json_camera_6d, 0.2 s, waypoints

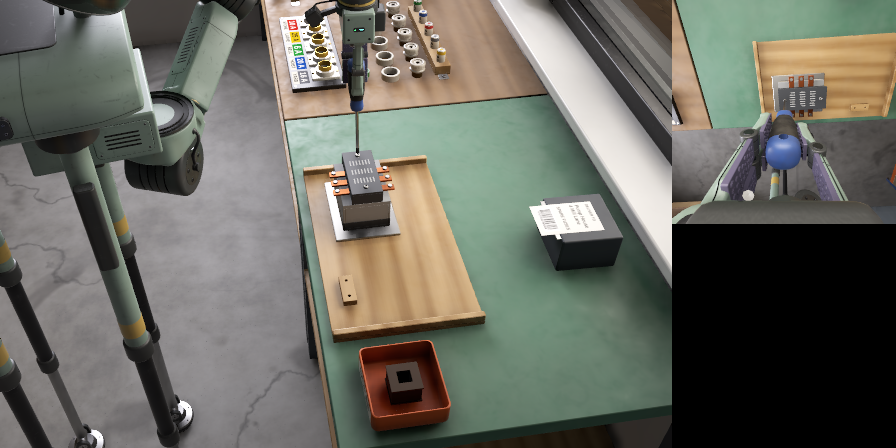R 36 -256 1334, 1 72 69, 8 69 -72, 31. Base. Camera 1012, -1 -72 -69
{"arm": {"position": [0.036, -0.256, 1.334], "rotation": [0.997, -0.066, 0.050, 0.082, 0.686, -0.723], "gripper": 0.031}, "base": [0.000, 0.000, 0.000]}

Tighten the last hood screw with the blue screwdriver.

{"arm": {"position": [0.036, -0.257, 1.333], "rotation": [0.981, -0.143, 0.131, 0.194, 0.674, -0.713], "gripper": 0.022}, "base": [0.000, 0.000, 0.000]}
